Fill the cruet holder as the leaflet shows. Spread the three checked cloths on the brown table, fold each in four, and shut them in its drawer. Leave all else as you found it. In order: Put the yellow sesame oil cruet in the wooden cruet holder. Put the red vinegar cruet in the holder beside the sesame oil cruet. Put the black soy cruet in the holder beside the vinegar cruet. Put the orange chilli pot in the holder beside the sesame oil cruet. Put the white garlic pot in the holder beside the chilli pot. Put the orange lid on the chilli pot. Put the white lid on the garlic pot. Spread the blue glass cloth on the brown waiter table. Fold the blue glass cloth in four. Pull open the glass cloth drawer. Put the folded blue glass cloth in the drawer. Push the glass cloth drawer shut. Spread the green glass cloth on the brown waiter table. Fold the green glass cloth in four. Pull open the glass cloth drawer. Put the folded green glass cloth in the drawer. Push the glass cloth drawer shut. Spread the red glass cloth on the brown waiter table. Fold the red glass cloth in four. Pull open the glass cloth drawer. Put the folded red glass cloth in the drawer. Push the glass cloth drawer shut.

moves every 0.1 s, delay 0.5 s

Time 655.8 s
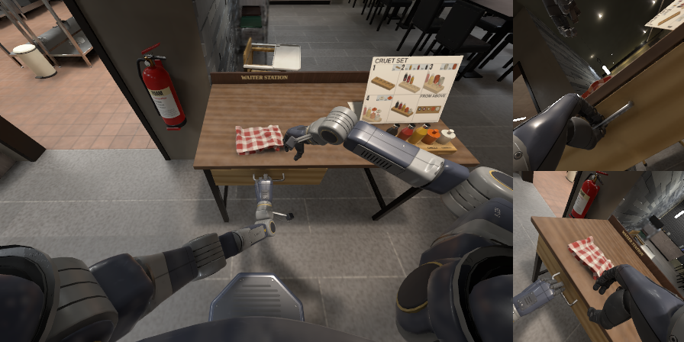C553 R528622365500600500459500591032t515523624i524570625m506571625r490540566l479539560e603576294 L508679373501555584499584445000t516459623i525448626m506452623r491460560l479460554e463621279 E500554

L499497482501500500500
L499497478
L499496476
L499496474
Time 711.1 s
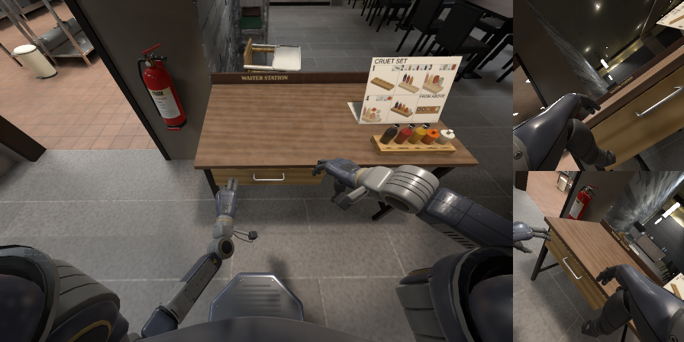C553 R549618329495599513464486592080t515499624i524594626m507594625r490540566l479540559e621573247 L473662348504564576497577436081t515502624i524406625m506405625r490459567l479461559e432626228 E500554

R506498490503501502500e495491476 L489472485496503500500
R506499491502501501500e496488483 L491475486497503501500
R505499493502501500500e499485486 L493479489498503500500
R503499495e501484492 L495485493499502500500
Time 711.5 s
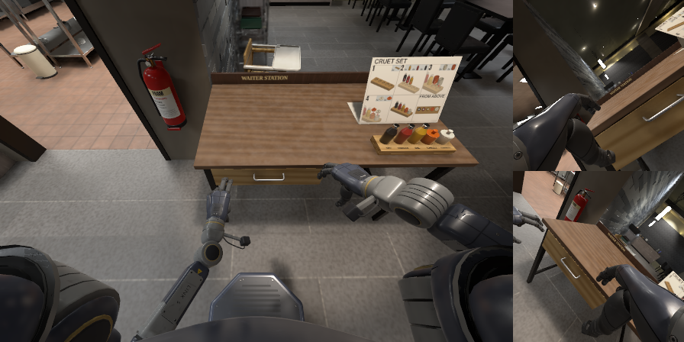C553 R552618325494598517465482592080t515499624i524594626m507594625r490540566l479540559e620572236 L469650340506568573495574433080t515501624i524406625m506406625r490459567l479461559e430621216 E500554

R501499497501500501500e501483497 L496491496499501500500
R499500498e501489499 L498496498
hold
hold
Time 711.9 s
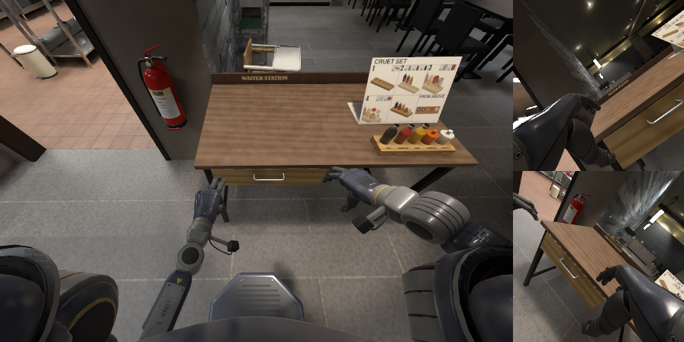C553 R555617321492597522467477591080t515499624i524594626m507594625r490540566l479540559e618569226 L465639333510572569490570429080t515501624i524406625m506406625r490459567l479461559e440614204 E500554

hold
hold
hold
R499499500
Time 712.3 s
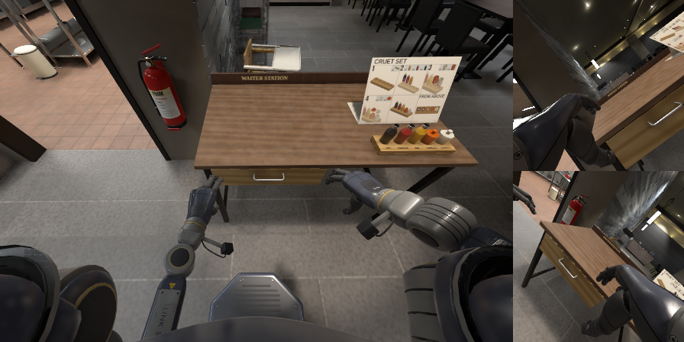C553 R556617320491597523467475591080t515499624i524594626m507594625r490540566l479540559e618563224 L463634331511573568489568428080t515501624i524406625m506406625r490459567l479461559e450611201 E500554

R500499501
hold
hold
hold
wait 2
